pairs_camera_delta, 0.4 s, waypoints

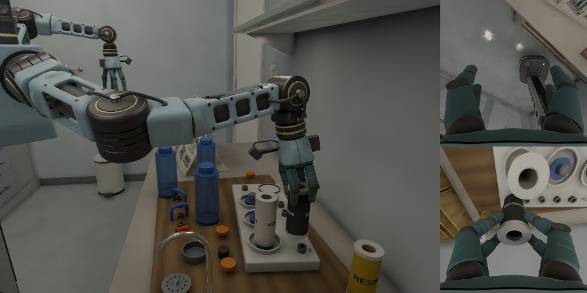R 172 101 611, 21 93 32, -4 -32 95, 29, tips 19 -22 130, 19 23 130, -19 23 131, -19 -22 130. L -466 -258 1242, 0 95 32, 67 23 -70, 112, tips 19 66 131, 19 -66 131, -19 -66 131, -19 66 131. Base. Camera 470, 0 -95 -32

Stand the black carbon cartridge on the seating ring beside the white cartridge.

R: position x=-60 y=-47 z=+95 rotation rx=+0.2 ry=-0.6 rz=-0.6 grip=-14 thumb thumb_x=+0 thumb_y=+13 thumb_z=-4 index index_x=+0 index_y=-20 index_z=-7 middle middle_x=+0 middle_y=-21 middle_z=-8 ring ring_x=+0 ring_y=+20 ring_z=-8 | L: position x=+0 y=+0 z=+0 rotation rx=-0.1 ry=+0.0 rz=-0.1 | base forward=+0 left=+0 turn_left=+0.0
